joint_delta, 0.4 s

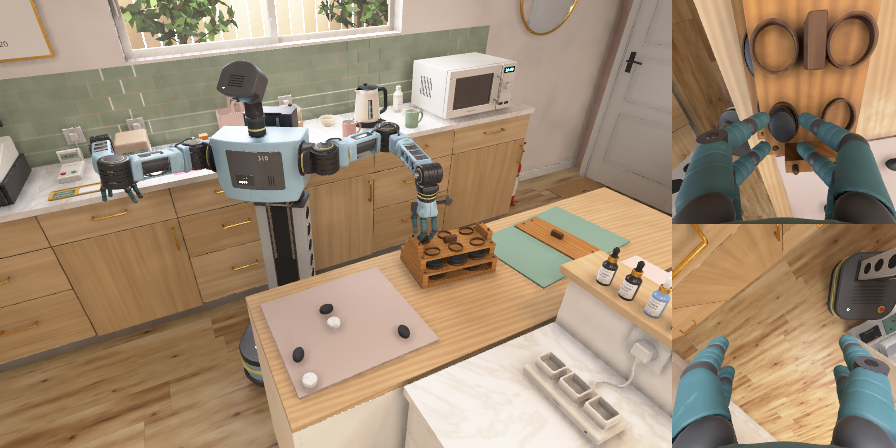R joints 98 26 84 116 83 89 -52, 78 -591 182, 0 0 -100, 0 100 0, 112, tips 19 -66 131, 19 66 131, -19 66 131, -19 -66 131. L joints 87 141 -91 117 -89 87 -3, 143 577 140, 0 0 -100, 93 36 0, 29, tips 18 22 131, 19 -22 131, -19 -23 131, -19 23 131. Torso joints 681. Base. Camera 1306 502 916, -83 -16 -54, -17 99 -4

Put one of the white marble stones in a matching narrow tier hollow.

R498500505501503496500500 L500454588541541572541504t500502500i500498500m500498500r500502500 T503
